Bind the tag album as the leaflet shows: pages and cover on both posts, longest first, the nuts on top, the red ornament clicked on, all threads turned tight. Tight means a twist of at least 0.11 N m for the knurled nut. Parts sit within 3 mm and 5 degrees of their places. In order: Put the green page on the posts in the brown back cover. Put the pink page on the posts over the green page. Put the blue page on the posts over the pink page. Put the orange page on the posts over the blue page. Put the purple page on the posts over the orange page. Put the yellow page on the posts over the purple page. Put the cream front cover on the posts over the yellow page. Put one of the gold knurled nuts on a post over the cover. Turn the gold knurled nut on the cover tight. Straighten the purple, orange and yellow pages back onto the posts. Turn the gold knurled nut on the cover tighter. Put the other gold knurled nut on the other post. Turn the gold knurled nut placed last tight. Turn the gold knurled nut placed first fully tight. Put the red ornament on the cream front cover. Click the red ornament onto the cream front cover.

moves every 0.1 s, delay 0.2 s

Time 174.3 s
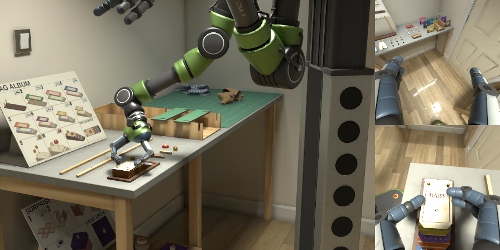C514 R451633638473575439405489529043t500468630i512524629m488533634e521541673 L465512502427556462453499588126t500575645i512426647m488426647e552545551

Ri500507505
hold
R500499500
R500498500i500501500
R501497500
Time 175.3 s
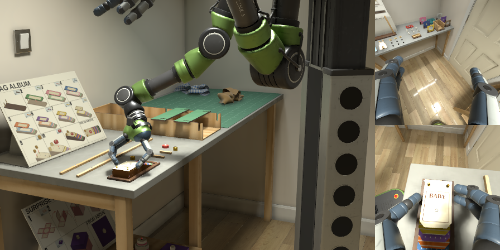C514 R451632639473575439405489529061t500460638i512538639m488538639e522541673 L465512502427556462453499588126t500575645i512426647m488426647e552545551

hold
hold
hold
hold
R501496500
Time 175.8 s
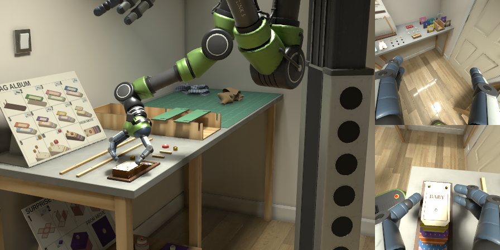C514 R451629638473575439405489529061t500460638i512538639m488538639e524542673 L465512502427556462453499588126t500575645i512426647m488426647e552545551

R501491500
R501484500
R501478500
R501475501
R501477500
R501484500
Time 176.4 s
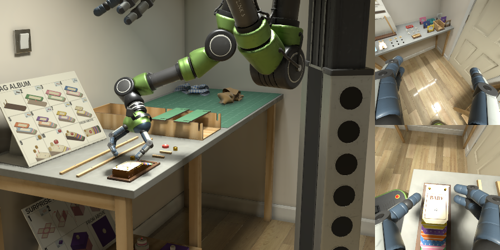C514 R451624638473575440405489529061t500460638i512538639m488538639e527543673 L465512502427556462453499588126t500575645i512426647m488426647e552545551

R500491500
hold
hold
R501499501
hold
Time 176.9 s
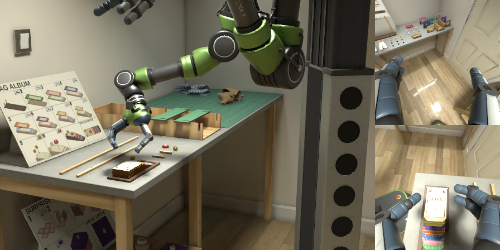C514 R451619638473575439405489529061t500460638i512538639m488538639e529543673 L465512502427557462453499588126t500575645i512426647m488426647e552545551

hold
Rt500495503i500505503m500505503
Rt500484508i500516508m500516508
Rt500474508i500527508m500528508
Rt500473506i500525506m500525506
Rt500482502i500521501m500521501
Rt500489499
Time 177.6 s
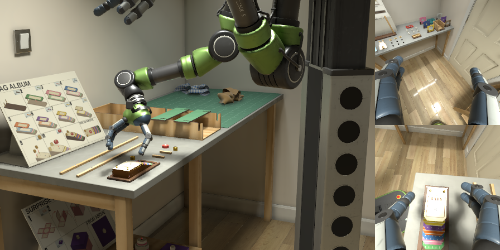C514 R451619639473575439405489529101t500441646i512558647m488559647e530543673 L465512502427556462453499588126t500575645i512426647m488426647e552545551

hold
Rt500497499
R501498501500499501500t500503500i500496500m500496500
R501493503501498503500t500512500i500488500m500488500
R501487506503495507500i500488500
R502484512505490515500t500510499i500489499m500490499
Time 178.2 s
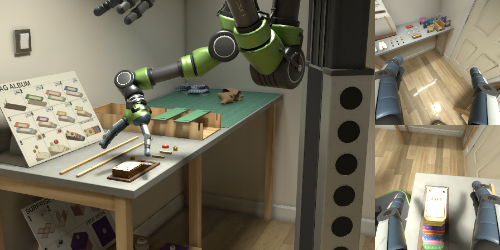C514 R451619639473575439405488529126t500426646i512573647m488573647e530543673 L465512502427556462453499588126t500575645i512426647m488426647e552545551

R502484518508484522500t500510499i500489499m500490499
R502487525512476530500t500511500i500489500m500489500
R501490530515469535500t500512500i500488500m500488500
R501494534518463536500t500512500i500487500m500487500
R501497535520458534500t500511500i500488500m500488500
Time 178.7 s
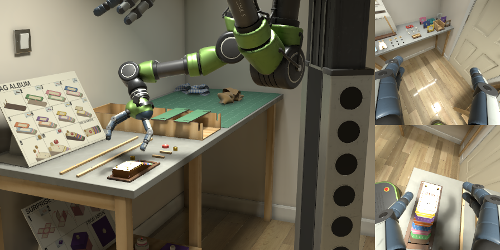C514 R451614644466573440407466512094t500444645i512555646m488556646e537545672 L465512502427556462453499588126t500575645i512426647m488426647e552545551

R501499534522455531500t500512500i500488500m500488500
R501501534523453528500t500512500i500488500m500488500
R500503533524452525500t500512500i500488500m500488500
R500505532525451522500t500512500i500488500m500488500
R500507531527450518500t500512500i500488500m500488500
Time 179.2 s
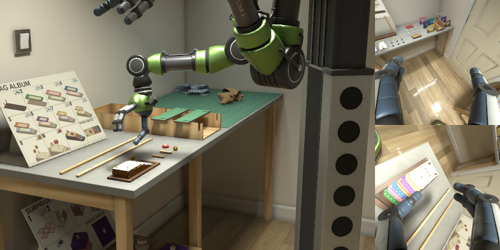C514 R451613657467572439442434453059t500461646i512537646m488538647e544546672 L465512502427556462453499588126t500575645i512426647m488426647e552545551

R500508530529450515500t500502500i500499500m500499500
R500510529530450512500t500508498i500494499m500494499
R500513528531451510500t500504500i500497500m500497500
R500516528532451508500t500505500i500495500m500495500
R500519527533452505500m500496501
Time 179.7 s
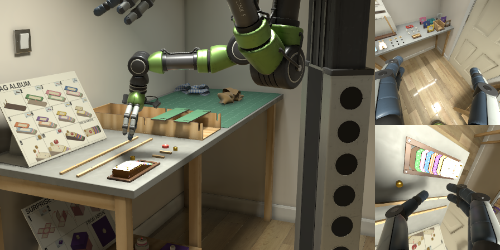C514 R451617670488588454513456411033t500475645i512525646m488526646e545546672 L465512502427556462453499588126t500575645i512426647m488426647e552545551

R499522523531457503500t500509497i500493498m500492498
R499525519527464502500t500501500i500499500m500498500
R500525514520474501500t500499500
R501523509514483501500
R501518505508491501500
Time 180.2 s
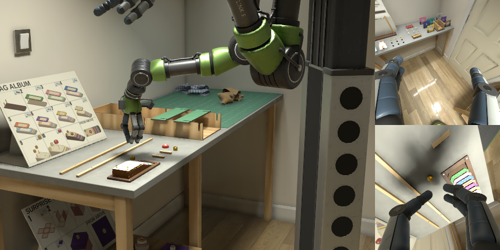C514 R451624680500599487563490423019t500483644i512519645m488518646e546546671 L465512502427556462453499588126t500575645i512426647m488426647e552545551

R501512503
R501507502
hold
hold
hold
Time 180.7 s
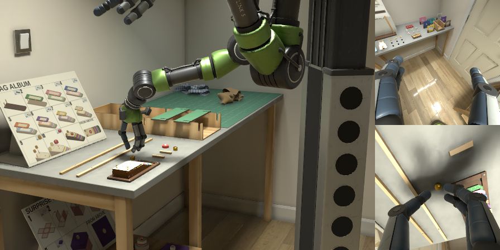C514 R451631683500600500574500432024t500479645i512520646m488520647e545546671 L465512502427556462453499588126t500575645i512426647m488426647e552545551

hold
R501507500500499500500
R502514501
R501518501
R502517501
R501513500
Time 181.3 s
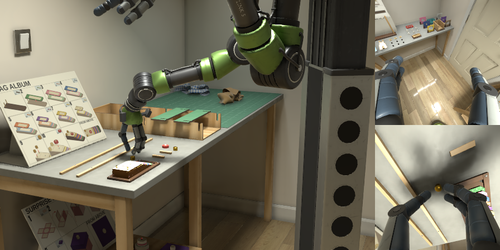C514 R451634683500600500574500433024t500479645i512520646m488520647e544546671 L465512502427556462453499588126t500575645i512426647m488426647e552545551

R501509500
hold
hold
hold
hold
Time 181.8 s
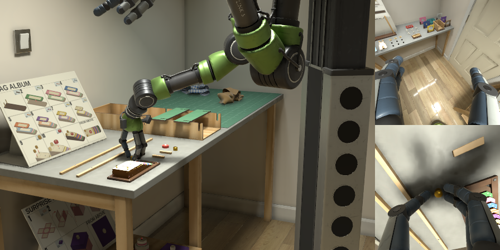C514 R451639683500600500574500433024t500479645i512520646m488520647e542545671 L465512502427557462453499588126t500575645i512426647m488426647e552545551

R501501501
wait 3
Rt500504500i500496500m500495500
R501500501
Ri500496500
Rt500504500i500496500m500495500
R501500500t500504500i500496500m500495500
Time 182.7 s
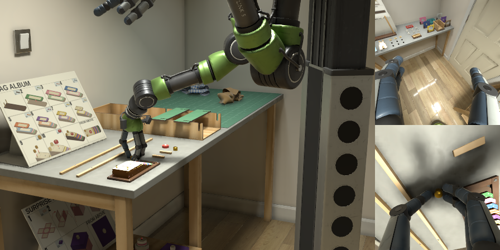C514 R451639683500600500574500433019t500482645i512518646m488517646e542545671 L465512502427556462453499588126t500575645i512426647m488426647e552545551

Ri500496500
Rt500504500i500496500m500495500
Rt500499500i500496500m500499500
Ri500496500
Ri500495500
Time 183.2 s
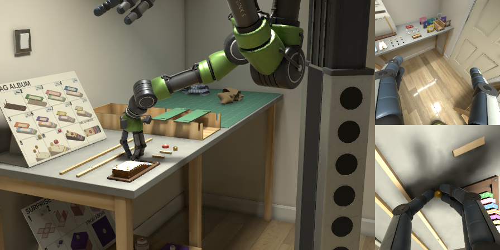C514 R451639683500600500574500433010t500486645i512512646m488513647e542545671 L465512502427556462453499588126t500575645i512426647m488426647e552545551

R500500501i500495500m500501500
R500497501t500501500i500499500m500499500
R500494501t500505499i500499499m500496499
R500488499
R501482496500498501500t500504499m500497499
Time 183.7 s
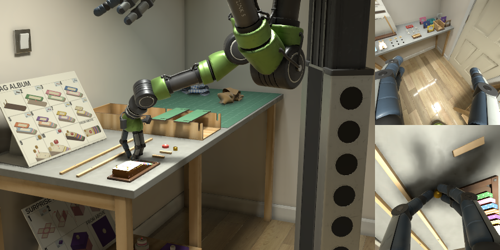C514 R451639683500600500574500433010t500484645i512509647m488513647e542545671 L465512502427557462453499588126t500575645i512426647m488426647e552545551

R500475487500494501500i500498499m500496499
R499470477500488500500
R496468461500481500500
R494468448500475500500
R493472437500470500500t500503499
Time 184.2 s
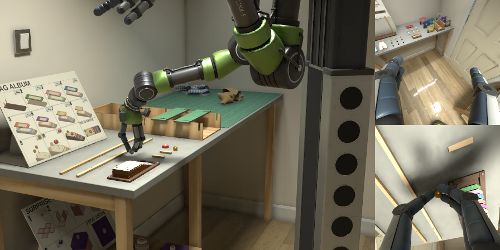C514 R451630679500600500579500439008t500486645i512509646m488513647e546546671 L465512502427556462453499588126t500575645i512426647m488426647e552545551

R493478432500467500500t500504498i500498499m500495498
R492485429500465500500i500497499
R492491429499465500500m500494498
R493499435499468500500t500504499
R494505444499473500500
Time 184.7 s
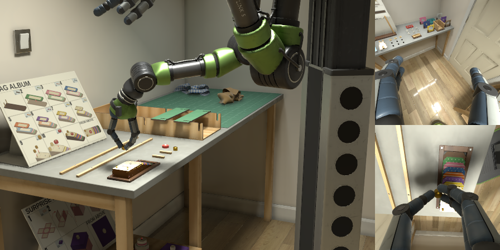C514 R447621653500600501597501477007t500486644i512508646m488512647e547546670 L465512502427557462453499588126t500575645i512426647m488426647e552545551

R496510459499480500500
R497512472499487500500
R499512485499492500500
R500509492
hold
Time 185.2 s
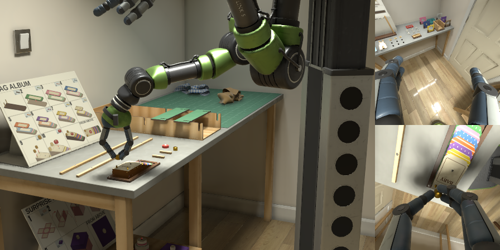C514 R445624634500600501600500508007t500486645i512508646m488512647e541545667 L465512502427557462453499588126t500575645i512426647m488426647e552545551

Ri500499500
hold
hold
hold
hold
